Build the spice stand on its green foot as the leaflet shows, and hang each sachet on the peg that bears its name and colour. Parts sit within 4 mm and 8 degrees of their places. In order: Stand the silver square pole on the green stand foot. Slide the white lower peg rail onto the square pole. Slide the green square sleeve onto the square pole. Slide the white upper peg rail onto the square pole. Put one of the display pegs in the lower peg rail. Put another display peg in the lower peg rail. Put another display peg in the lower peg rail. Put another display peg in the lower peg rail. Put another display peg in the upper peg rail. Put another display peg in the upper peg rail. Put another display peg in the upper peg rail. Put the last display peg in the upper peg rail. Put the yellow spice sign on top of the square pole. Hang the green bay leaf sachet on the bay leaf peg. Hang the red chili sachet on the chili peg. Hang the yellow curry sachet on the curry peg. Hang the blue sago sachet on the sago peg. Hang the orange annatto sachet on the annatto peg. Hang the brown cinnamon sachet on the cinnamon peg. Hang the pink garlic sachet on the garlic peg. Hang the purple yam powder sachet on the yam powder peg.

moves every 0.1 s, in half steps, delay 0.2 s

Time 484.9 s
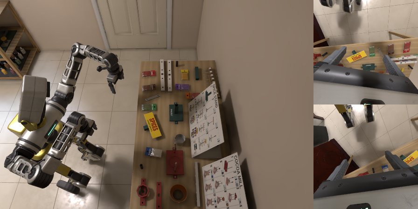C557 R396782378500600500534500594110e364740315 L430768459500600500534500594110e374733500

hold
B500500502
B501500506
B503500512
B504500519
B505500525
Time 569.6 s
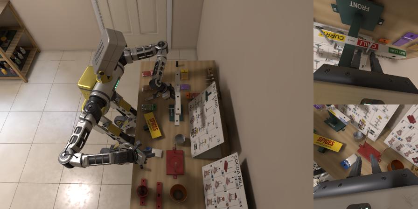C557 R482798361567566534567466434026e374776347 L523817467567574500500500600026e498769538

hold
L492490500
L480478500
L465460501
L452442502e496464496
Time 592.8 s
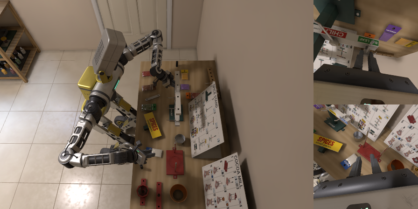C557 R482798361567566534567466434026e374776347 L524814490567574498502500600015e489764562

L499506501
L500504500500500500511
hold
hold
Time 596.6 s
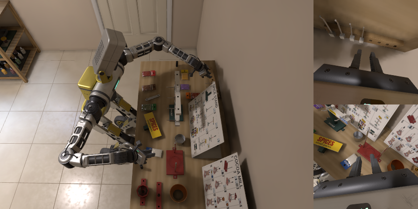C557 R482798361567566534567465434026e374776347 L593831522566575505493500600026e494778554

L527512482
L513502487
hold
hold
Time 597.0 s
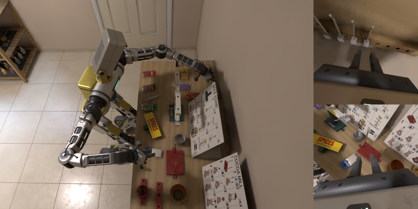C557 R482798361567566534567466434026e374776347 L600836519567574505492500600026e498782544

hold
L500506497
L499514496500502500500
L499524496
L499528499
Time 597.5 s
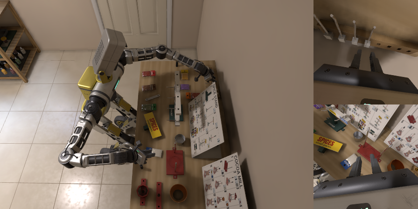C557 R482798361567566534567466434026e374776347 L600837518567574505492500600026e498783544

L499524499
L500518500
hold
L500502500
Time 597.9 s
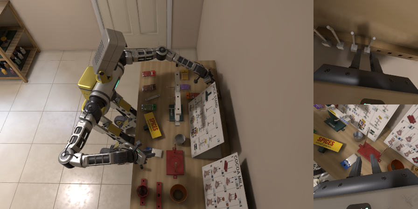C557 R482798361567566534567466434026e374776347 L599842518567574505493500600026e498785543

L500500500500500500474
hold
hold
hold
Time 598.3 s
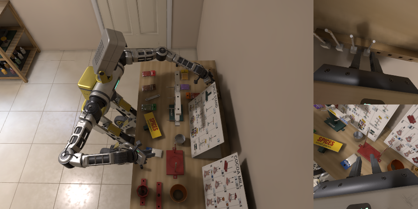C557 R482798361567566534567466434026e374776347 L599843518567574505493500600015e498786543

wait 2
L500488500
L500470500
L499442499e498464513
L494422494
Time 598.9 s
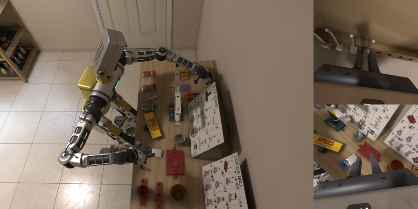C557 R482798361567566534567466434026e374776347 L599841518567574505493500600015e498784543

L485410481
L476406470
L467408457500502500500
L461416449e494454506
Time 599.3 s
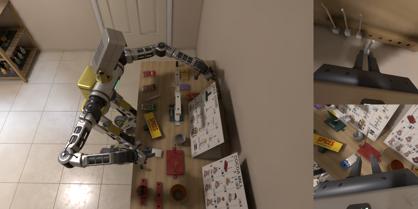C557 R482798361567566534567466434026e374776347 L597823515567574505493500600015e497774547

L457422444500502500500e496454499
L453426437e496458493
L450430437500502500500
L447434437
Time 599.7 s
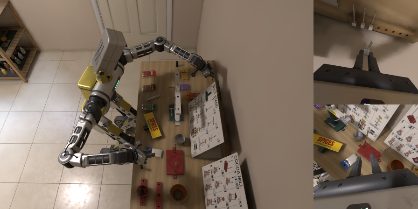C557 R482798361567566534567466434026e374776347 L588804503567574504494500600015e496764548

L446434436501504501500
L444436434
L443438436499502501500e493462476
L441438437e492458472
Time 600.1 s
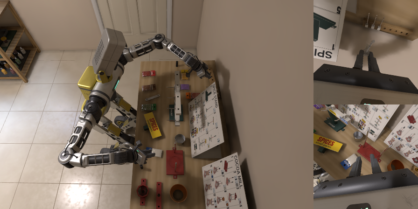C557 R482798361567566534567466434026e374776347 L576789489567574503497499600015e495757544

L438440437500502500500e492462469
L436442437500504500500e492464466
L434446438e489464466
L433448437500502500500
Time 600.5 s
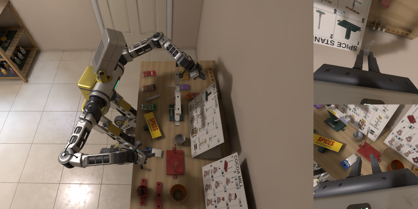C557 R482798361567566534567466434026e374776347 L562776475567574501498500600015e493748537

L431454436500502500500
L427460434500502500500
L423474433500502500500
L422488434500504500500e485476453
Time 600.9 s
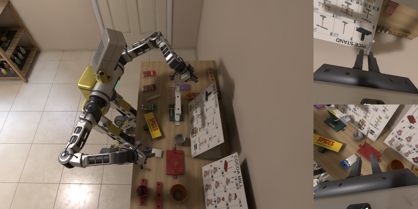C557 R482798361567566534567466434026e374776347 L549766463567574500500500600015e491743530

L424508440e486482457
L430522451
L451534470
L470542490
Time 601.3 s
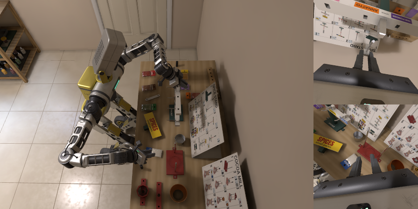C557 R482798361567566534567465434026e374776347 L530764447567574499502500600015e488737517

L484540498
L490530501
L494516500
hold
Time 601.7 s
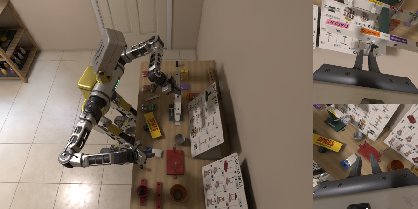C557 R482798361567566534567466434026e374776347 L523772444567574499502500600015e489740517

L500500500
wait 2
L500502500
L499504501500502500500
L500508503
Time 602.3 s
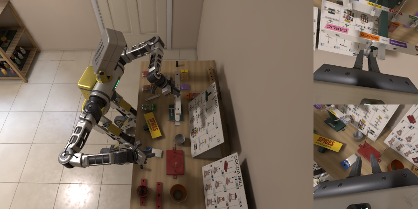C557 R482798361567566534567466434026e374776347 L523774444567574499502500600015e490740517

L501510501
L500514500
L500514500
hold
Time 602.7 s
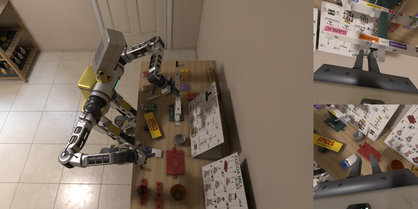C557 R482798361567566534567466434026e374776347 L523776445567574498503500600015e490741518

L500502500
hold
hold
L500508500
L500514500
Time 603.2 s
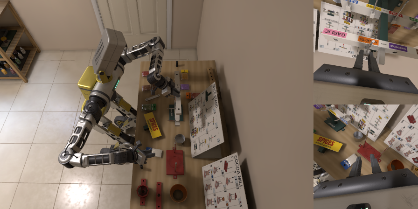C557 R482798361567566534567466434026e374776347 L523777445567574498503500600015e491742518

L503514500
L503510500
L500506500
L500502500500500500511
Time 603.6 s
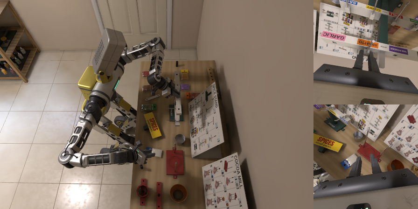C557 R482798361567566534567466434026e374776347 L523780445567574498503500600015e491743518

hold
hold
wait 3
L492490500e493488499
L482480501
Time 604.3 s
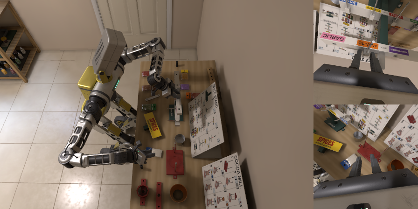C557 R482798361567566534567466434026e374776347 L523780445567574498503500600026e491743518

L473468504
L474458511
L494450534500498500500
L516448557
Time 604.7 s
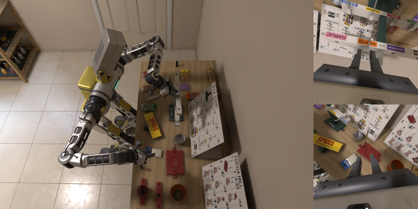C557 R482798361567566534567466434026e374776347 L520776445567574498503500600026e490740518

L539456571
L556468577500498500500e499500568
L570488574500496500500e501510564
L578508569e505522557
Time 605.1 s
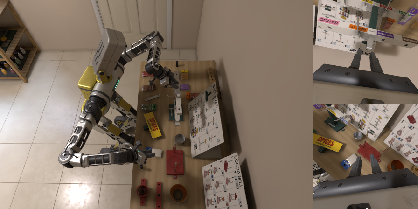C557 R482798361567566534567465434026e374776347 L522765456567574499502500600026e489738528

L584526563501498501500
L586534559500496500500
L584542555
L583546553500498500500
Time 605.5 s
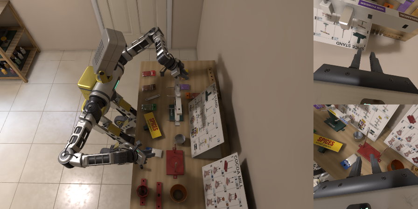C557 R482798361567566534567465434026e374776347 L542767473567575500500500600026e490744543

L581548549500498500500
L580552548501496499500e507530513
L579556546e507528510
L577558545500498500500
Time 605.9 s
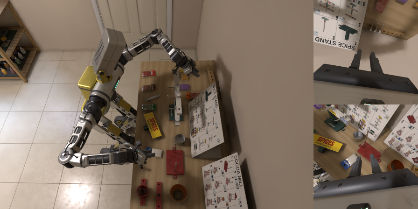C557 R482798361567566534567466434026e374776347 L560777485567575502498500600026e492752548

L577562542
L574566542500498500500
L572568539499496499500
L569572536
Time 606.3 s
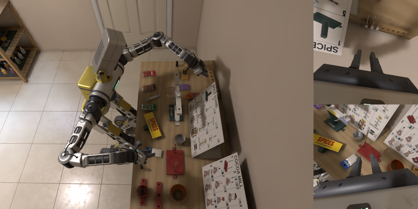C557 R482798361567566534567465434026e374776347 L578791495566575503496500600026e495760547

L563578533501498499500
L556582532501498499500e512540475
L548590529e507538476
L538594524499498499500e507548476
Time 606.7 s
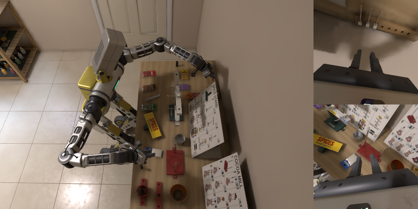C557 R482798361567566534567465434026e374776347 L592808503567574505493499600026e498769543

L525592517e506550477
L513586513
L504562507
L501538504
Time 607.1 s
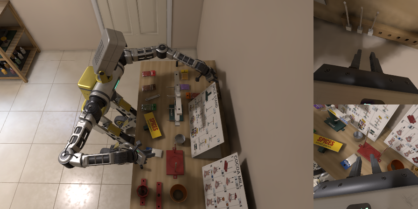C557 R482798361567566534567465434026e374776347 L600828509567574505492500600026e499780538

L500516500
hold
hold
hold
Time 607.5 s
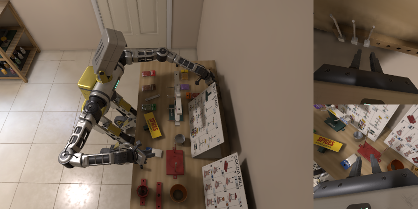C557 R482798361567566534567466434026e374776347 L600836510567574505492500600026e499782537

L501506499
L500514497
L500524497
L501530499
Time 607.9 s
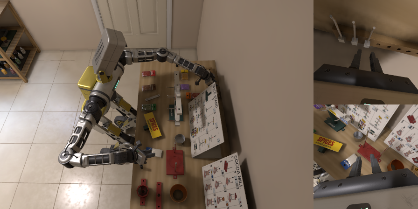C557 R482798361567566534567466434026e374776347 L600836509567574505492500600026e499783537

L500528500
L500518500
L500508500
hold
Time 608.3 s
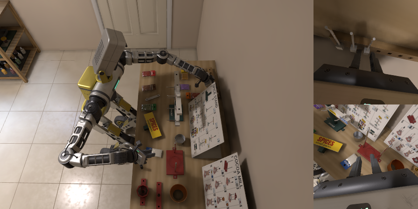C557 R482798361567566534567466434026e374776347 L600842509567574505492500600026e499786535

hold
L500500500501500501474
hold
hold
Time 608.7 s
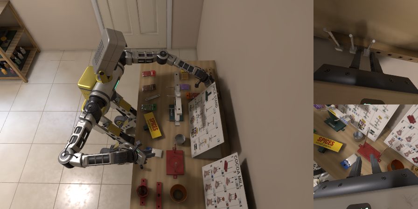C557 R482798361567566534567466434026e374776347 L600843509567574505492500600015e499786534

hold
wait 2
L500488500
L500470500
L499442499
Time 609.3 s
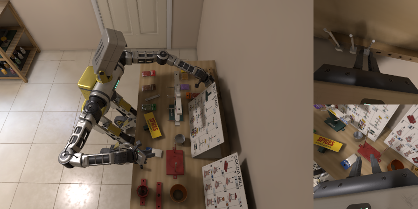C557 R482798361567566534567466434026e374776347 L600842509567574506492499600015e499786535

L496418499e501456521
L489402500e497444528
L479396498e491442534
L469396497
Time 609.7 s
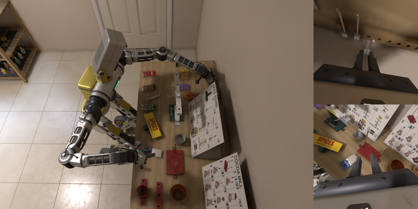C557 R482798361567566534567466434026e374777347 L599825509567574506492499600015e499777539

L459404492500502500500
L448408492
L438414491499502501500
L429420488499502501500
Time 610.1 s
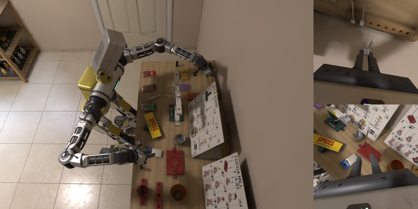C557 R482798361567566534567466434026e374777347 L590803508567574505493500600015e495766549

L424426488500502500500e475460541
L420428486500502500500e476460535
L418430482
L418436476500502503500
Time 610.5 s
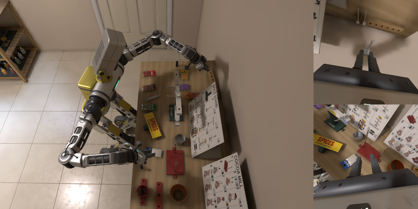C557 R482798361567566534567465434026e374776347 L573786505567574503495500600015e490757558

L417442469500504503500
L411454464
L406470461500502500500e487472501
L401486459
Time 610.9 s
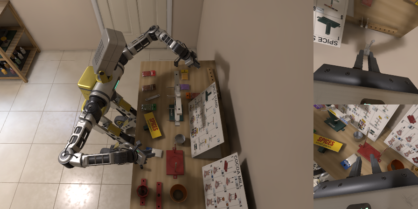C557 R482798361567566534567466434026e374776347 L557774500567574502497500600015e487753560

L400498463499502501500
L403506469
L413508476500502503500
L439510487
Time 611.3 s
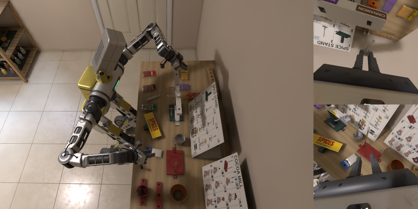C557 R482798361567566534567466434026e374776347 L535771492567574501498500600015e485748560

L465512495e494492503
L486508500500502500500
hold
L500500500
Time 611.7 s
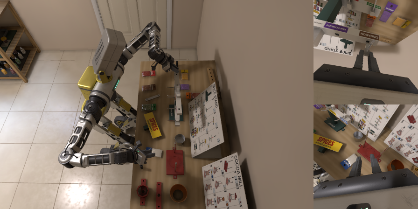C557 R482798361567566534567466434026e374776347 L523773490567574501499500600015e484746561

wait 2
L501502499
L501504499
L500508500
L499512499
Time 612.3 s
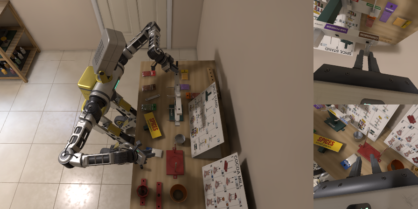C557 R482798361567566534567466434026e374776347 L523773490567574500500500600015e484746561

L500514500
L500514500
hold
hold
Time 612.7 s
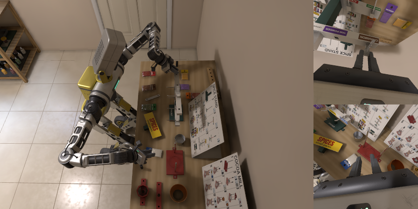C557 R482798361567566534567466434026e374776347 L523776490567574500500500600015e484747561

L500500500
hold
L500502500
L501508499
L503514500500502500500
L503512500500504500500
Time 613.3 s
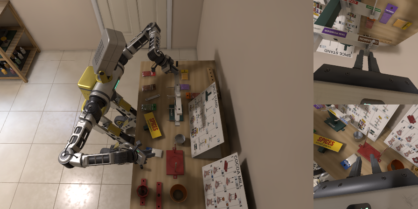C557 R482798361567566534567466434026e374776347 L523777490567574500500500600015e484748561

L503508500
L501506499
L500504500500500500511
hold
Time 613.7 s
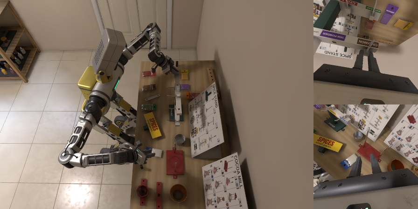C557 R482798361567566534567466434026e374776347 L524779490567574499502500600015e484749562

hold
hold
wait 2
L493492499
L483482500
